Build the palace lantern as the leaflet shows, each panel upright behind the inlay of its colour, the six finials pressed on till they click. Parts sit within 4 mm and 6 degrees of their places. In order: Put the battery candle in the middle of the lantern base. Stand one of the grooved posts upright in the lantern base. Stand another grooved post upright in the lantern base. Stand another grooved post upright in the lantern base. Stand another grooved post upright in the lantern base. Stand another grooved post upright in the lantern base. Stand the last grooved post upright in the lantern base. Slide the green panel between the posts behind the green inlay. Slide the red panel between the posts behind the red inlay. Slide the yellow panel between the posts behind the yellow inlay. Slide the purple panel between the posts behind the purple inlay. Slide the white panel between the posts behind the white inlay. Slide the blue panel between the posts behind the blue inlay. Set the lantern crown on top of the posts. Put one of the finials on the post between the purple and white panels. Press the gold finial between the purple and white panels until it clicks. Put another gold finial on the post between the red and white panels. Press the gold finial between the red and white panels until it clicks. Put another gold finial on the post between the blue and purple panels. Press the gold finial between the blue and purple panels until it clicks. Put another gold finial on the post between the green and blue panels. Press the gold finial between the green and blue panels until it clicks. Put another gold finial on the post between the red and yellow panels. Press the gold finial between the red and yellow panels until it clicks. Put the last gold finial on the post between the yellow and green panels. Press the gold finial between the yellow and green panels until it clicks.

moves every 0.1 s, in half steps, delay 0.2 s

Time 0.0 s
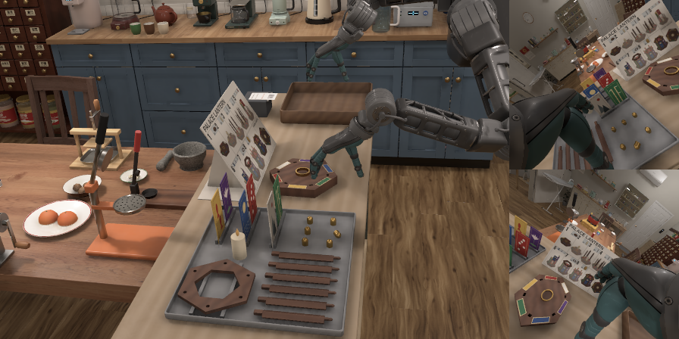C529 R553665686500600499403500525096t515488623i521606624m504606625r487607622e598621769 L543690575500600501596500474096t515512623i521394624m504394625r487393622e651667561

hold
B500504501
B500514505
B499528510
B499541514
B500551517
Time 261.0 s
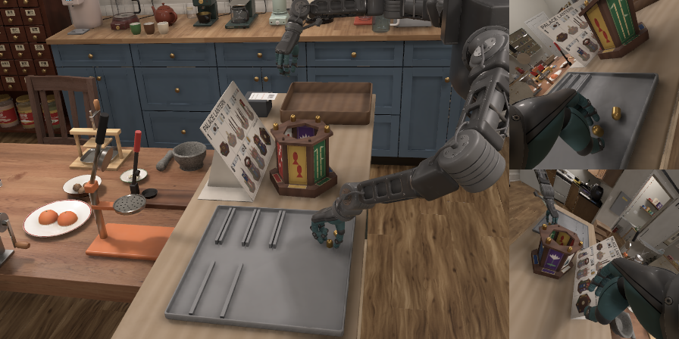C529 R525677744500600500440500420028t515526624i524568625m506569625r490541566e626629763 L538745574501600500570499429031t515476624i524430626m507430625r490460566e598645496

Lt500496500i500506500m500505500
Lt500496500i500506500m500505500
Li500506500m500505500
Lt500496500i499506500m500505500
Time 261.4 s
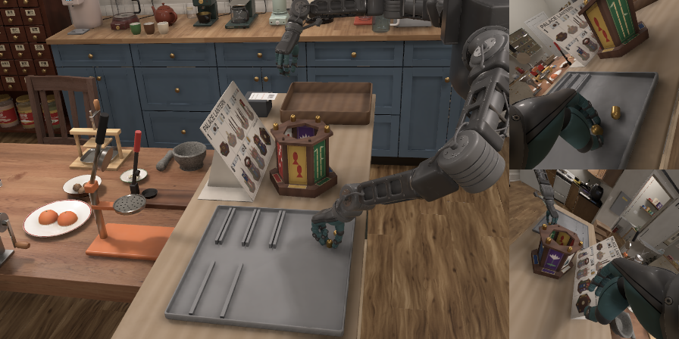C529 R525677744500600500440500420028t515526624i524568625m506569625r490541566e626629763 L538746574501600500570499429019t515471624i524437626m507436625r490460566e598646496

Lt500501500i499502499m500505500
Lm500503500
Lt501494499i499504499m499501499
Lt501487497i499506499m499502498r500500497
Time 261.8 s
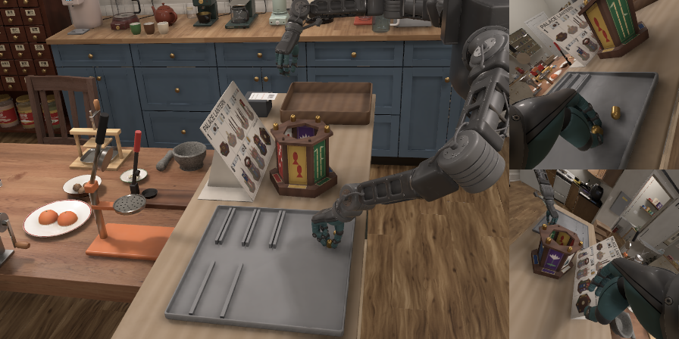C529 R525677744500600500440500420028t515526624i524568625m506569625r490541566e626629763 L538746574501600500570499429012t515469625i524442626m507441626r490460566e598646496

hold
Li499507498m500504498r500500497
Lr500500497
hold
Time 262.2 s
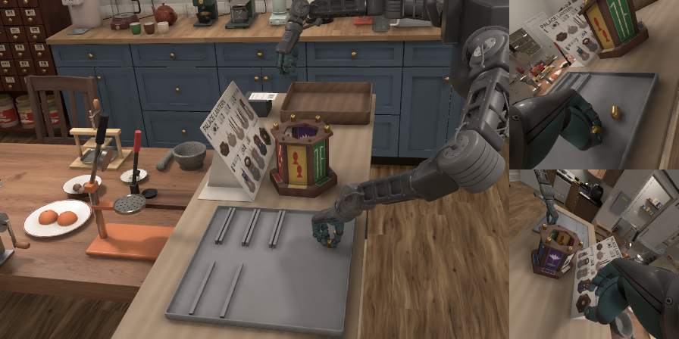C529 R525677744500600500440500420028t515526624i524568625m506569625r490541566e626629763 L538746574501600500570499429011t515468624i524443626m506442625r490460564e598646496

Lr500500497
Lt502489497r500499497
L500494500i499507498
L499464506m500505498r500499498
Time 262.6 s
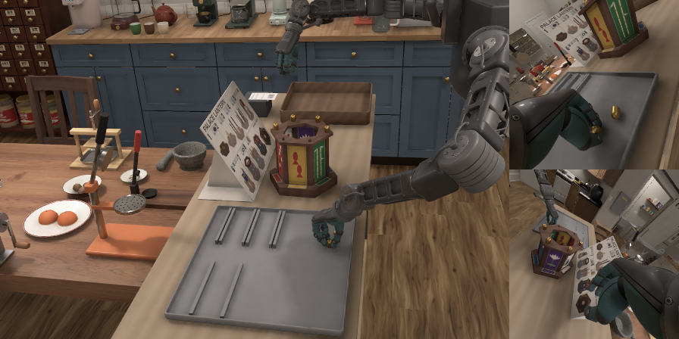C529 R525677744500600500440500420028t515526624i524568625m506569625r490541566e626629763 L538746574501600500570499429010t514468624i524443626m506442625r490460560e598646496

L496432514i498508497r500499498
L492412532t502488496
L489406552r500499499
L483406569t502487496r500499499
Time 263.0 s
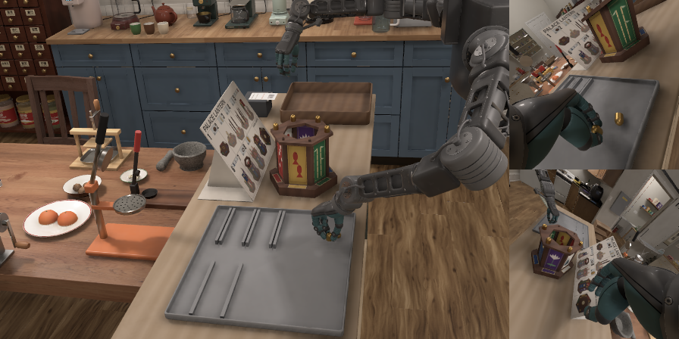C529 R525677744500600500440500420028t515526624i524568625m506569625r490541566e626629763 L537738575501600500570500429010t515468624i524443626m506443625r490459557e599643495

L478412580r500499499
L476418590e444498536
L472422597t502487496
L470428603t502486496
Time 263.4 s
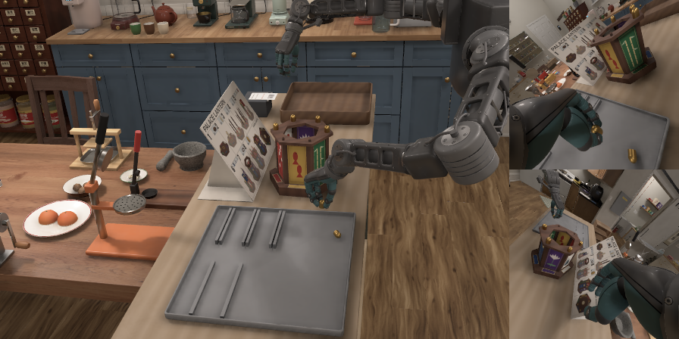C529 R525677744500600500440500420028t515526624i524568625m506569625r490541566e626629763 L534719589501600500570499429010t515468624i524443626m506443625r490457556e593641497

L468434606
L467440608
L467446608
L467454608e437496592
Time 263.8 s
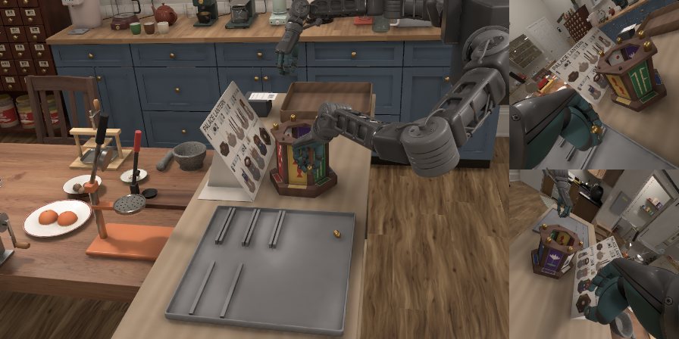C529 R525677744500600500440500420028t515526624i524568625m506569625r490541566e626629763 L528703611501600500570499429009t515467624i524443626m506443625r490457556e578642510

L465460609e442490596
L463468608
L465480603
L469498585
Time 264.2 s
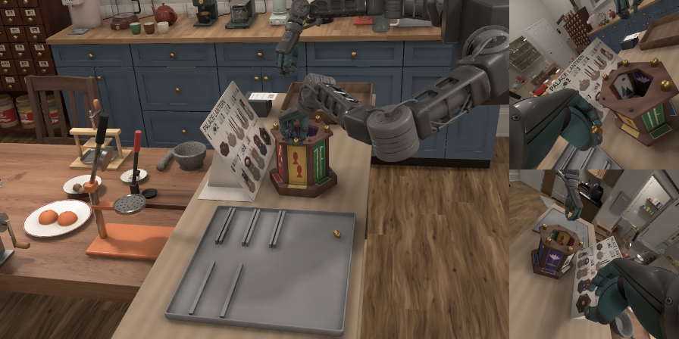C529 R525677744500600500440500420028t515526624i524568625m506569625r490541566e626629763 L520692635501600500570499429009t515467624i524443626m506443625r490457556e564641530

L477516560
L487522532
L496520509
L498512499
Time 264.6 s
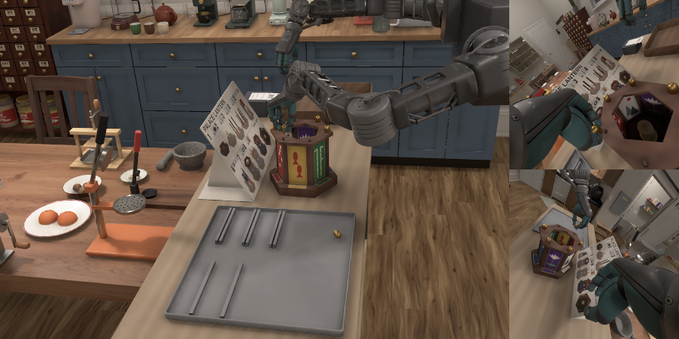C529 R525677744500600500440500420028t515526624i524568625m506569625r490541566e626629763 L514691653501600499570499429009t515467624i524443626m506443625r490457556e559642549

hold
hold
hold
L500500500
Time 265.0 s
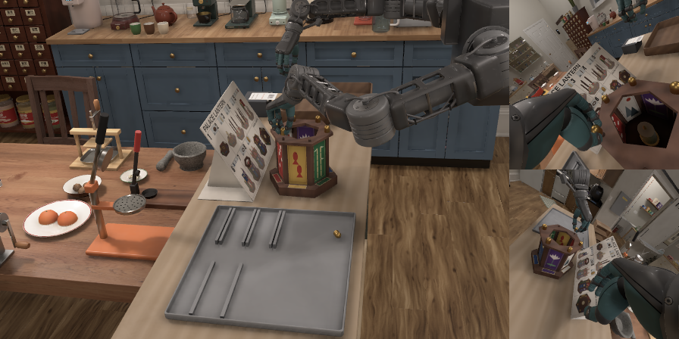C529 R525677744500600500440500420028t515526624i524568625m506569625r490541566e626629763 L513694654501600500570499429009t515467624i524443626m506443625r490457556e559643550

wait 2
L502508501
L502518501
L500520500
L500516500
L500512500
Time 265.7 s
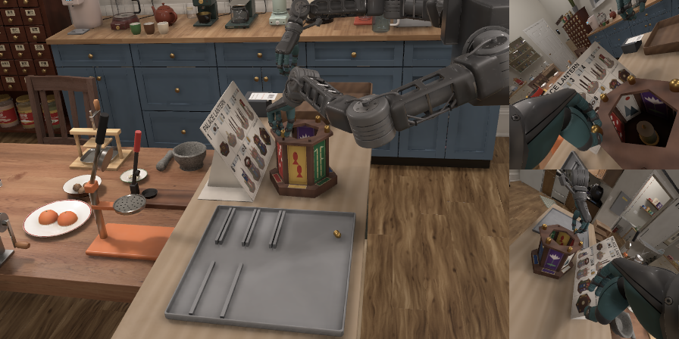C529 R525677744500600500440500420028t515526624i524568625m506569625r490541566e626629763 L513697655501600500570499429009t515467624i524443626m506443625r490457556e559644550

hold
L500502500
hold
hold
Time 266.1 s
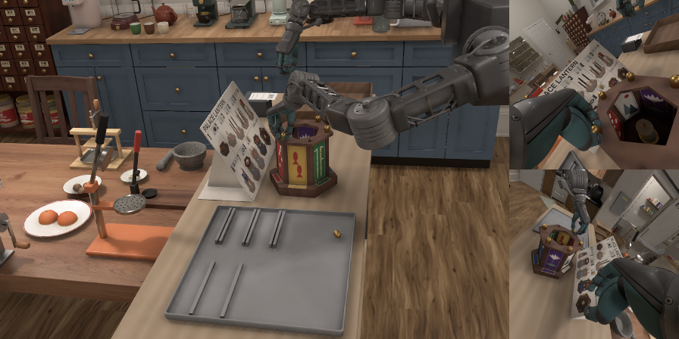C529 R525677744500600500440500420028t515526624i524568625m506569625r490541566e626629763 L513699654501600500570499429009t515467624i524443626m506443625r490457556e559645551

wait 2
Lt501493498i499505498m500502499
Lt500499500i500501500m500501500
Lt500502500i500498500m500498500
Lt500504500i500496500m500496500
L500502500t500505500i500490500m500493500r500501502
Li499492499m500494500r500502506
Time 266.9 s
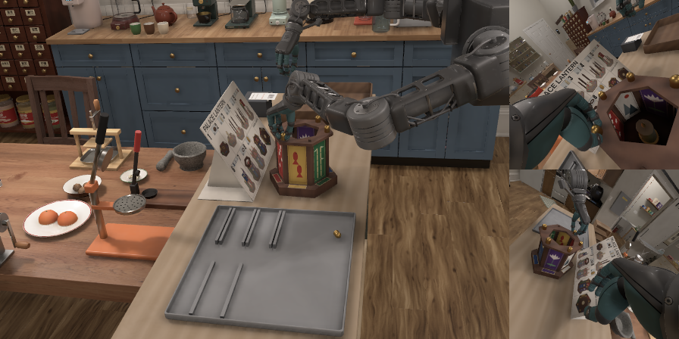C529 R525677744500600500440500420028t515526624i524568625m506569625r490541566e626629763 L513699654501600500570499429011t514469624i524442626m507442625r490457556e559645551

Lt501500500i500496499m500497500r500503507
Li500501499r500502506
L500490500r500500504
L500476500t500499500i500501500r500500503
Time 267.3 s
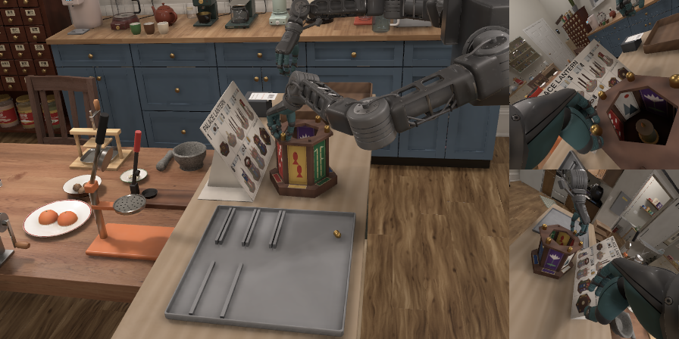C529 R525677744500600500440500420028t515526624i524568625m506569625r490541566e626629763 L513699654501600500570499429024t514473624i524434626m507435625r490459560e559646551

L499470502
L497478501
L500488500t500495500i500504500m500505500e496486498
L500496500e498492499
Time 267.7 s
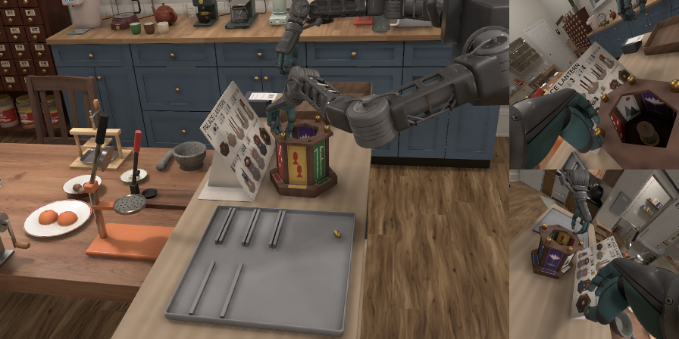C529 R525677744500600500440500420028t515526624i524568625m506569625r490541566e626629763 L513695655501600500570499429021t515471624i524435625m507435625r490460565e559644550

Lt500495500i500504500m500505500e500498500
Lt500496500i500504500m500505500
Lt500496500i500504500m500505500
Lt500496500i500505500m500505500
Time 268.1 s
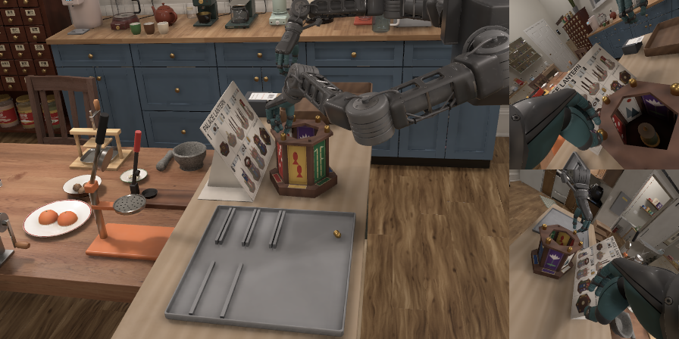C529 R525677744500600500440500420028t515526624i524568625m506569625r490541566e626629763 L513693655501600500570499429012t515467624i524439625m507440625r490460566e558643550

Lt500496500i500505500m500505500
Lt500496500i500505500m500505500
Lt500495500i500505500
Lt500498500i499501500m500501500
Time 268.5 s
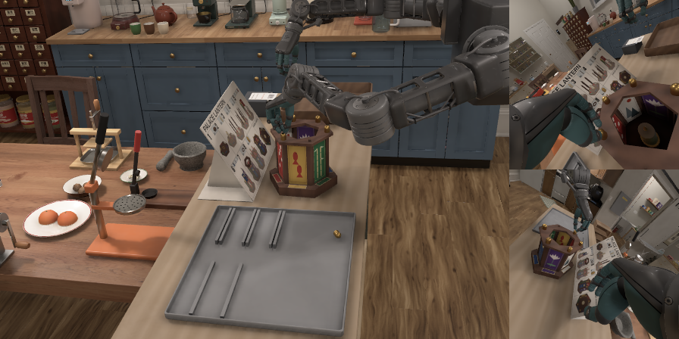C529 R525677744500600500440500420028t515526624i524568625m506569625r490541566e626629763 L513693655501600500570499429002t515462624i524444625m507446625r490460566e558643550

L500504500t500493498i499503499m499504499r500499499
L503514499t501488496i498506498m499506497r500500497
L503520499t501486494i498507497m499508496r500500497
L506526496t501488495i499506498m500506497r500500497
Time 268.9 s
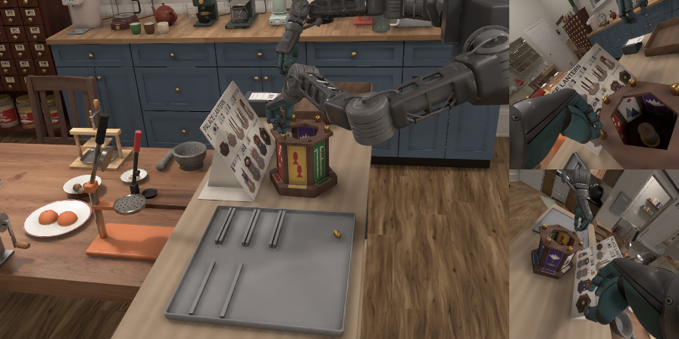C529 R525677744500600500440500420028t515526624i524568625m506569625r490541566e626629763 L513694655501600500570499429000t515459624i523448625m506449626r490460565e559643550

L509532495t500494498i500503499m500503499r500500497
L509532495
L509534495r500499498
Lt500494498
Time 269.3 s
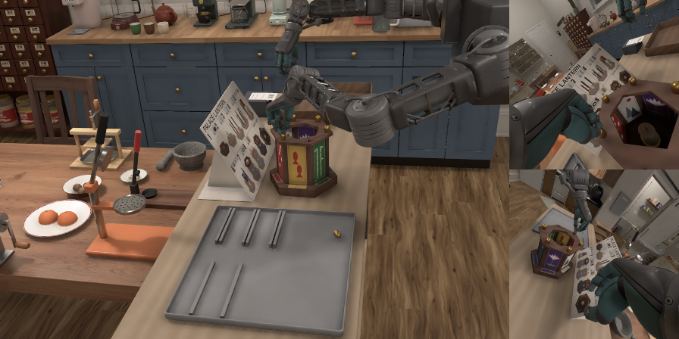C529 R525677744500600500440500420028t515526624i524568625m506569625r490541566e626629763 L513695655500600501570501429000t516456623i524448625m506451624r490460561e559644550

Lr500499500
hold
L509532495
hold
L506520496
L504502497
L503486499
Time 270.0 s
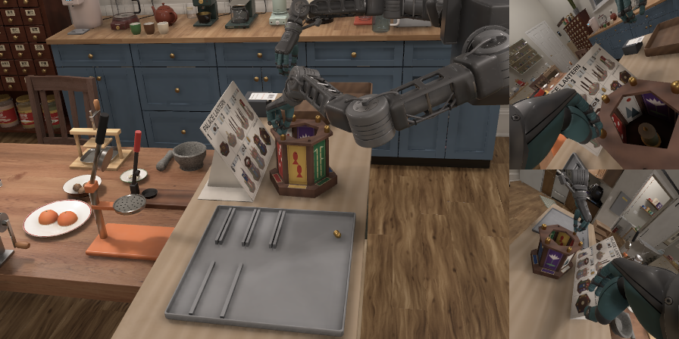C529 R525677744500600500440500420028t515526624i524568625m506569625r490541566e626629763 L513695655500600501570501429000t516457624i524448625m506452624r490459560e559644550

L499478502
L497480501t500492497m500503498
L498490499t500491497i498504498m500504498r500500499
Lt500490497i498505498r500499498
